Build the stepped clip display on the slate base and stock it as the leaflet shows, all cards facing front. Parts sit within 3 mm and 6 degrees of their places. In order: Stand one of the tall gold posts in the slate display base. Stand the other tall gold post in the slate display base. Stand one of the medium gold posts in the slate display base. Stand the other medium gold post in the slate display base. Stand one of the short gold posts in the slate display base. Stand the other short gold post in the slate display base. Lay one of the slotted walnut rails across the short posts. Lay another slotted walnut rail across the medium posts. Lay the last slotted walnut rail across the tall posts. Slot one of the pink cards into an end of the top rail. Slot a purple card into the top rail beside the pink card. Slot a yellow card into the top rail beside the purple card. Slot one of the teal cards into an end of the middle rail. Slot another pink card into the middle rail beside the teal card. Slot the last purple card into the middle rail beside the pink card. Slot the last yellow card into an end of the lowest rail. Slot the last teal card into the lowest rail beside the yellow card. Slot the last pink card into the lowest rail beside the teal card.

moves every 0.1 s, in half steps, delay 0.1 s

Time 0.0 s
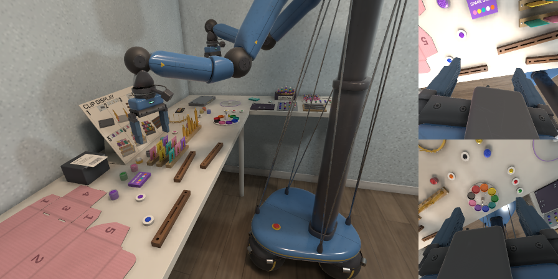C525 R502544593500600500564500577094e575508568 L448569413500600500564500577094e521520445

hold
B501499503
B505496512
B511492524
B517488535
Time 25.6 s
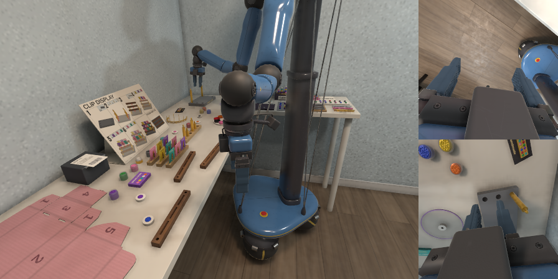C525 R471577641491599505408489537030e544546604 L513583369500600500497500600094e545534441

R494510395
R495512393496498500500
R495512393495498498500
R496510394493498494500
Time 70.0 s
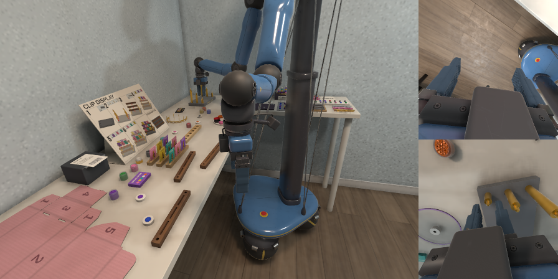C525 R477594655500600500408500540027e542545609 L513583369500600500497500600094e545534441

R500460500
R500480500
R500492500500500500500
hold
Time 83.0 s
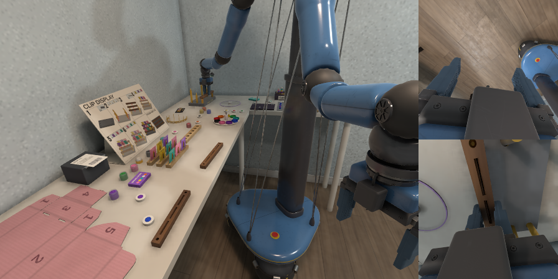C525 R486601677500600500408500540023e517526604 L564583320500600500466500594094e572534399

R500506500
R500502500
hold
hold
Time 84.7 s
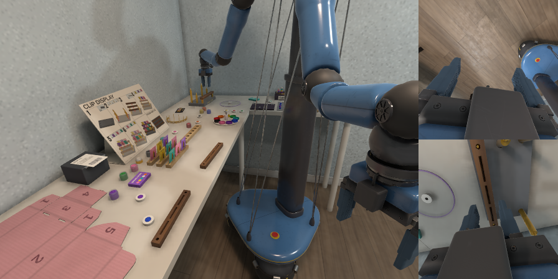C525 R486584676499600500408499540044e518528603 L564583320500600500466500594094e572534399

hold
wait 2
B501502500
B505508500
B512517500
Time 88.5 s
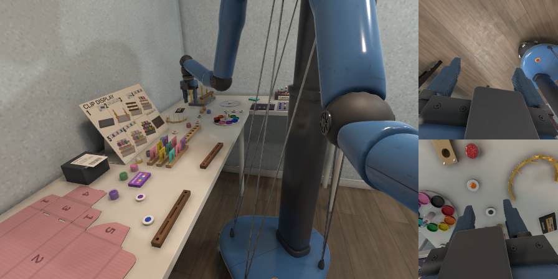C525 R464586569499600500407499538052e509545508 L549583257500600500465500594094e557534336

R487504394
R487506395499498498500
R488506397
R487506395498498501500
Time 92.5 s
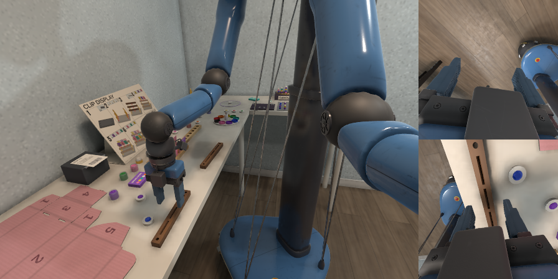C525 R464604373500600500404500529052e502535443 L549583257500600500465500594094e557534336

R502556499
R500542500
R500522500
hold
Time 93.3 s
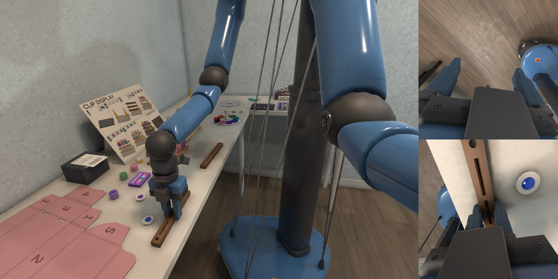C525 R465616373500600500404500529023e500532440 L549583257500600500465500594094e557534336

hold
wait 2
R500470500
R500436500
R500412500
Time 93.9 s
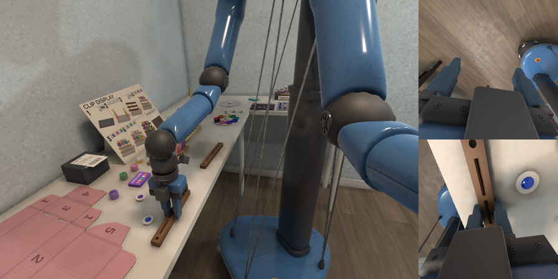C525 R464613373500600500404500529023e501533441 L549583257500600500465500594094e557534336

R501402502
R501400502
R500406500
R499436498
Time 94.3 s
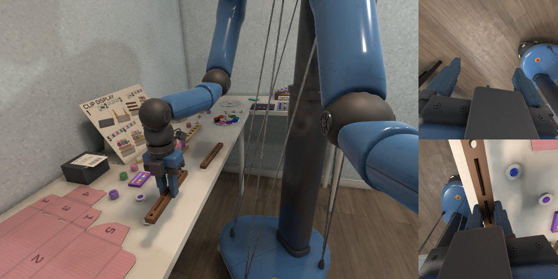C525 R465593373500600499404500529023e502535444 L549583257500600500465500594094e557534336

R499470498
hold
R500498500
hold
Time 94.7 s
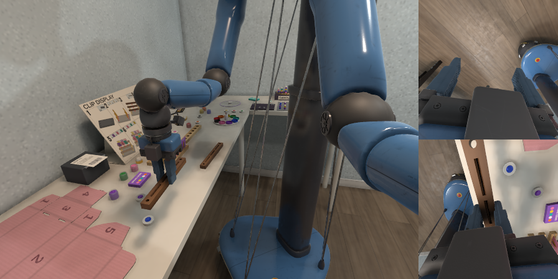C525 R464584373500600500404500529023e502534443 L549583257500600500465500594094e557534336

hold
B499499500
B495494500
B490487500
B484480500
B479473500
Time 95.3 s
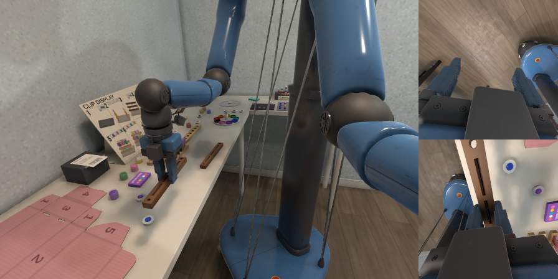C525 R465585375500600500404500529023e503534446 L549584259500600501465500594094e558534339

B474467500
B471463500
B468460500
B466457499
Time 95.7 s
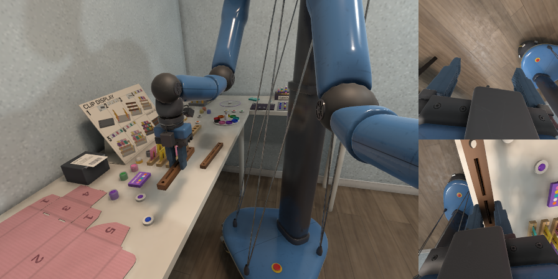C525 R471584393500600500404500529023e508534463 L555583277500600500465500594094e563534356

B465456499
B465455500
B465455500
B465456500
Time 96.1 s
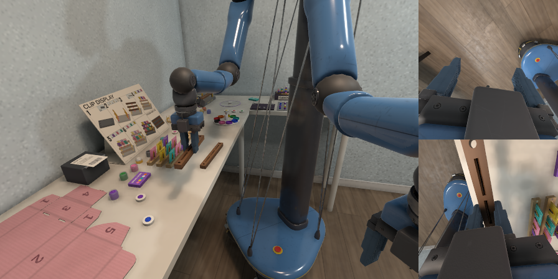C525 R479584417500600500404500529023e516534487 L563583301500600500465500594094e571534380

B467458500
B470461500
B473466499
B477472499
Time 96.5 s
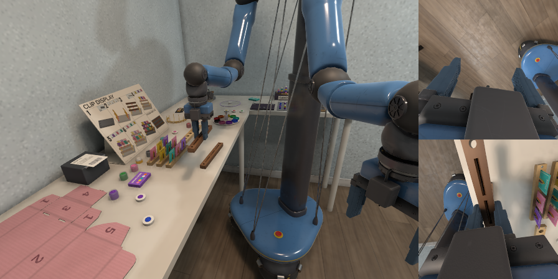C525 R486584440500600500404500529023e523535510 L570583324500600500465500594094e578534403

B482477500
B487483500
B492490500
hold
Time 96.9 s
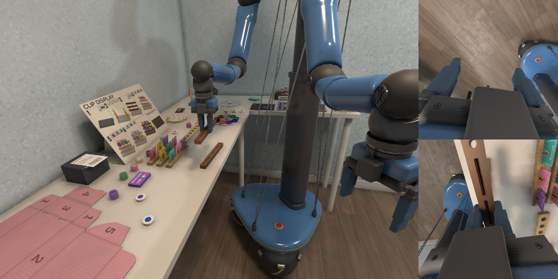C525 R490584453500600500404500529023e528535523 L574583337500600500466500594094e582534416

hold
hold
hold
hold
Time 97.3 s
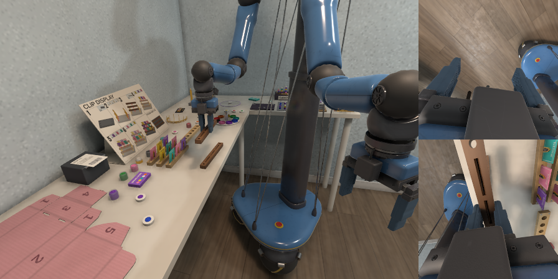C525 R490584453500600500404500529023e528534524 L574583337500600500466500594094e583534416

hold
R500498534 B500500500
R497500563
R495502586500502500500
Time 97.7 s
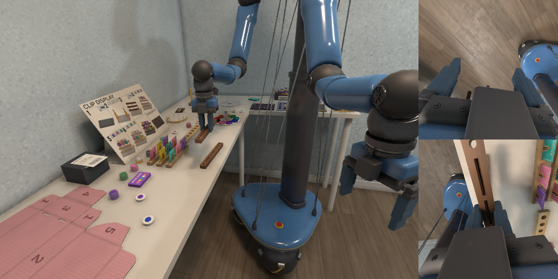C525 R490584456500600500404500529023e529536526 L574583338500600500466500594094e583534416

R494502597
R495500603
R495500605502502499500
R495502605
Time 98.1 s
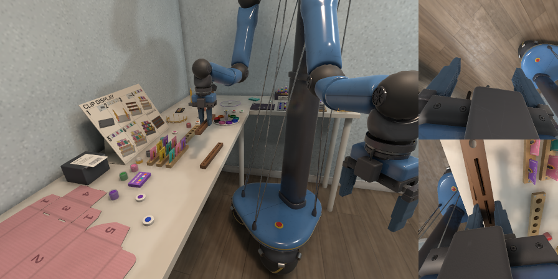C525 R489584477500600499405500530023e534543541 L574583337500600500466500594094e583534416

R495502603
R495502603
R495502603500502500500
R492500602
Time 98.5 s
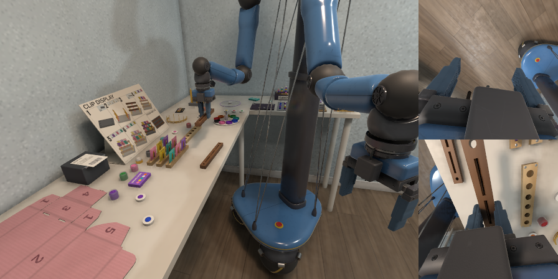C525 R488585500500600499405500531023e541547556 L574583337500600500466500594094e583534416

R493500604503502501500
R495502605503502501500
R495502603
R492502602502502499500
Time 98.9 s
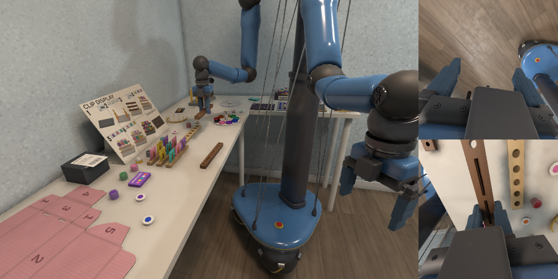C525 R486585523500600499405500532023e550549566 L574583337500600500466500594094e583534416

R493502604
R493502604503502501500
R493502604
R493500604
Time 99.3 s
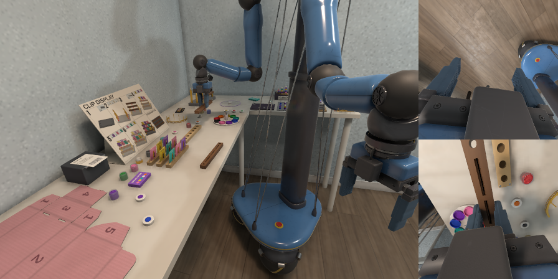C525 R485585545500600499406500534023e558548569 L574583337500600500466500594094e583534416

R494500605502502499500
R491502604
R491502604503502501500
R492502606
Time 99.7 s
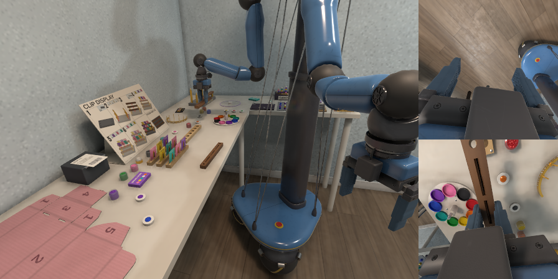C525 R484585568500600499406501535023e560548566 L574583337500600500466500594094e583534416

R493502604502502499500
R493500604
R492500606
R492502606502502499500
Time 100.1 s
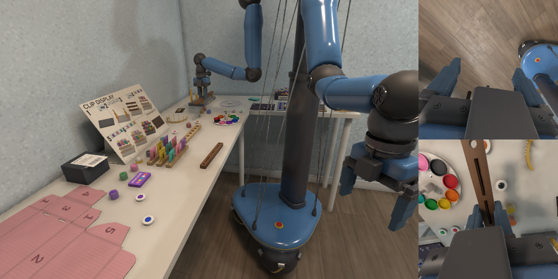C525 R482586590500600499407500536023e555548565 L574583337500600500466500594094e583534416

R492502606
R492500606503502501500
R492500606
R492500606500502500500
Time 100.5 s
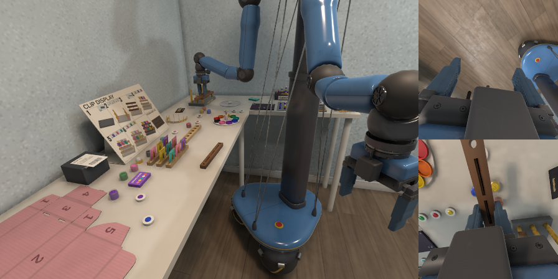C525 R481586613500600499407500537023e545548571 L574583337500600500466500594094e583534416

R492500606
R492500606502502499500
R494500605
R494500605
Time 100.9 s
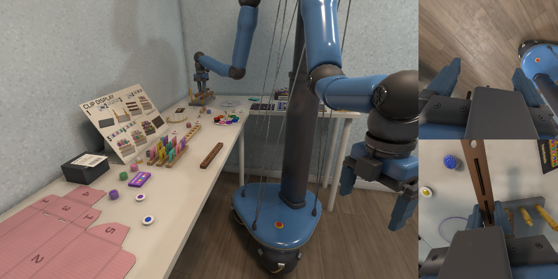C525 R479586636500600499408500538023e535546582 L574583337500600500466500594094e583534416

R493500604
R491500604503502501500
R493498604
R494498601500502500500
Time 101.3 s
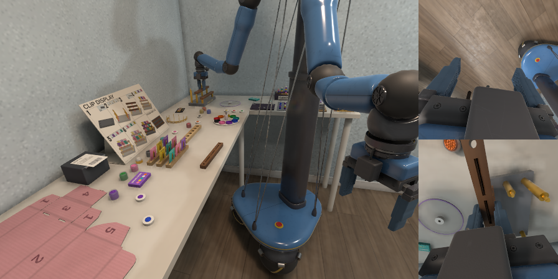C525 R478587659500600499408500539023e527540597 L574583337500600500466500594094e583534416

R494500595500502500500
R494506573
R496512545
R497508520
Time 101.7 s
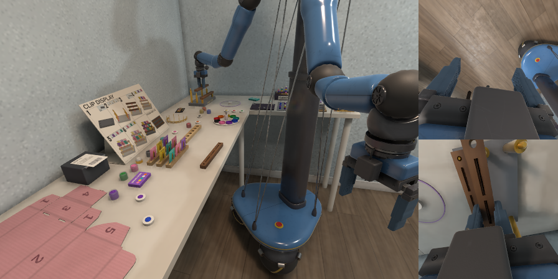C525 R477588679500600499408500540023e521530613 L574583338500600500466500594094e583534416

hold
hold
hold
R500500500
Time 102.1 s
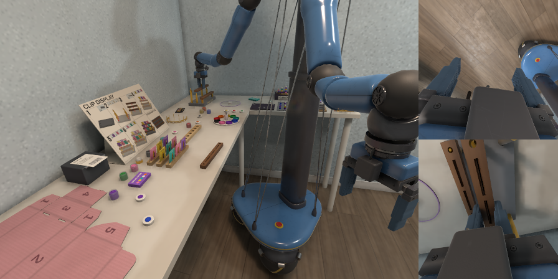C525 R476589682500600500408500540023e520528615 L574583337500600500466500594094e583534416

R497504499
R497508497
R497508497
R497510499502502499500
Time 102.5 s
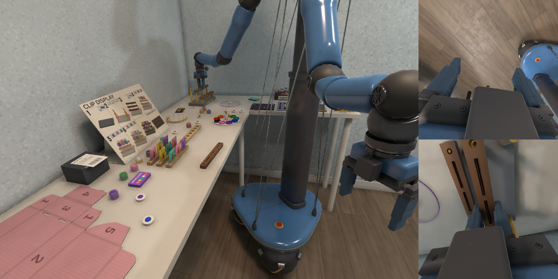C525 R476590681500600500408500540023e520528614 L574583337500600500466500594094e583534416

R499510498
R500510500500500500500
R500510500
R500510500
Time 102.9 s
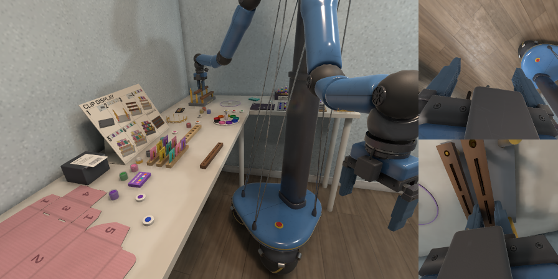C525 R476592681500600500409500541023e519528614 L574583337500600500466500594094e583534416

R500510500
R500508500
hold
hold
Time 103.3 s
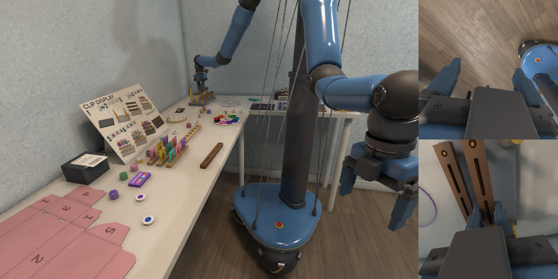C525 R476594681500600500409500540023e519528615 L574583337500600500466500594094e583534416

R500502500500500500513
hold
hold
hold
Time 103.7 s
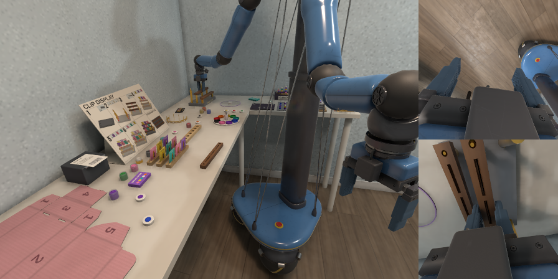C525 R476595681500600500408500540033e519528615 L574583337500600500466500594094e583534416

R502488499
R502460495
R503446475
R505466436
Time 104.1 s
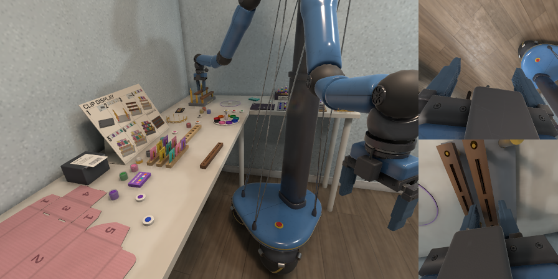C525 R476591680500600500409500540036e520529614 L574583337500600500466500594094e583534416

R508490405
R508500392
R507502390500500500503
R508504392
